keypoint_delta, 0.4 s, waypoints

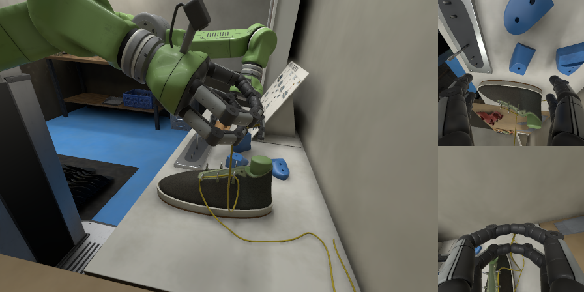R 56 102 263, 90 43 -9, -20 22 -95, 0, tips 18 -5 132, 18 5 133, -18 5 132, -18 -7 132. L 66 233 541, -19 90 -40, 97 11 -22, 126, tips 18 74 147, 18 -74 147, -18 -74 147, -18 74 147. Base. Camera 349, 3 47 88, 100 -7 0

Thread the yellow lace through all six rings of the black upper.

R429544541477542497477537496t500509494i500486491m500487492r500513492 L500500500 B500500500
